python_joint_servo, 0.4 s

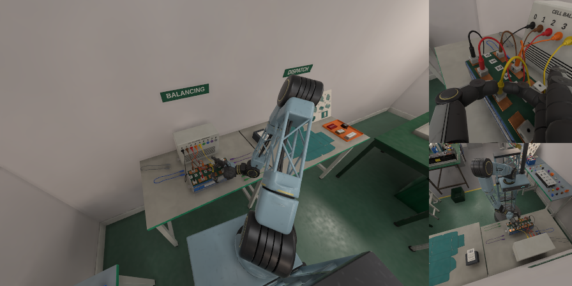R joints 41 52 12 136 93 55 -101, 535 14 138, 48 76 -43, 85 -52 2, 4, tips 0 -15 156, 30 103 173, 0 13 158, -30 106 172. Torso joints 601. Camera 14 176 955, 67 -23 -70, -33 -94 0
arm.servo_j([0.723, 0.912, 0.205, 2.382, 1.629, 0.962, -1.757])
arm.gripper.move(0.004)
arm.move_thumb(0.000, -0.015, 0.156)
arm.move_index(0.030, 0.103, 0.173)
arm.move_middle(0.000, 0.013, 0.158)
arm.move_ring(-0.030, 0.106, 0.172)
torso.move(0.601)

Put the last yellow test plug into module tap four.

arm.servo_j([0.722, 0.914, 0.204, 2.363, 1.577, 0.970, -1.658])
arm.gripper.move(0.020)
arm.move_thumb(0.000, -0.023, 0.158)
arm.move_index(0.030, 0.124, 0.157)
arm.move_middle(0.000, 0.021, 0.160)
arm.move_ring(-0.030, 0.123, 0.158)
torso.move(0.600)
